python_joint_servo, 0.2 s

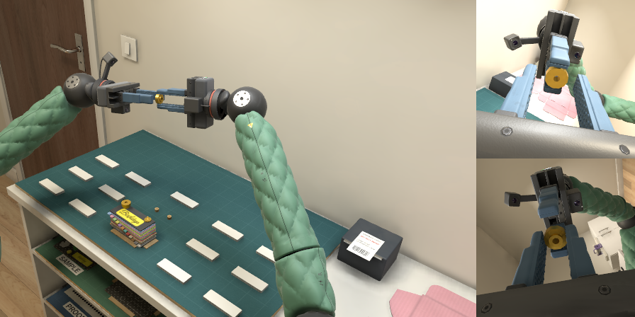R joints 75 -11 -53 75 -62 60 -125, 658 476 1174, -48 87 -12, -13 -21 -97, 23. L joints 6 66 23 113 144 -51 142, 646 499 1172, 48 -87 12, -87 -45 21, 42. Torso joints 526. Camera 144 -369 1606, 58 64 -51, 77 -64 6
right.servo_j([1.302, -0.189, -0.920, 1.306, -1.075, 1.041, -2.175])
right.gripper.move(0.023)
left.servo_j([0.112, 1.159, 0.397, 1.966, 2.516, -0.887, 2.470])
left.gripper.move(0.042)
torso.move(0.526)

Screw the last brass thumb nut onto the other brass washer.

right.gripper.move(0.019)
left.servo_j([0.124, 1.164, 0.375, 1.971, 2.515, -0.870, 2.470])
